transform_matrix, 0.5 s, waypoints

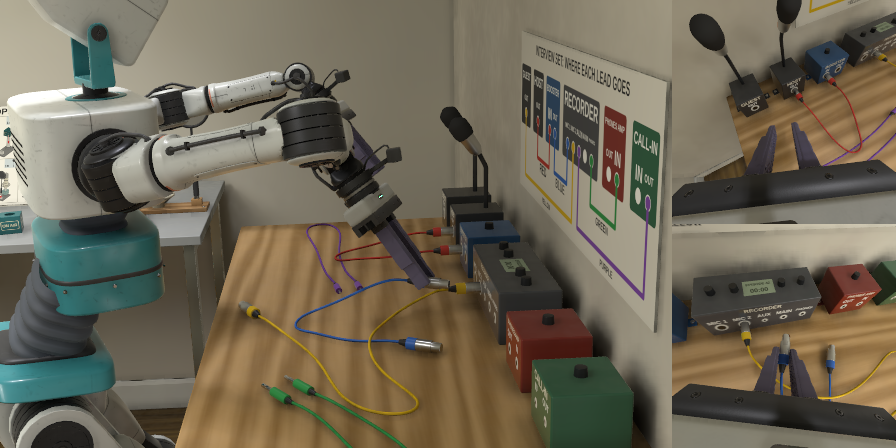R 517 -308 80, 42 -42 -81, -71 -70 0, 19. L 684 189 154, 46 -45 -76, -70 -72 1, 29. Base. Camera -215 -1595 598, 39 88 -27, 91 -42 -4
right matrix: 0.567 -0.711 0.416 0.517 -0.574 -0.703 -0.420 -0.308 0.591 -0.001 -0.807 0.080; gripper: 0.019
left matrix: 0.551 -0.696 0.460 0.684 -0.530 -0.718 -0.452 0.189 0.645 0.005 -0.764 0.154; gripper: 0.029
base: 0.000 0.000 0.000

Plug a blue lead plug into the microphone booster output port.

right matrix: 0.711 -0.470 0.524 0.606 -0.382 -0.883 -0.274 -0.139 0.591 -0.005 -0.806 0.077; gripper: 0.000
left matrix: 0.551 -0.696 0.459 0.684 -0.530 -0.718 -0.452 0.189 0.645 0.006 -0.764 0.154
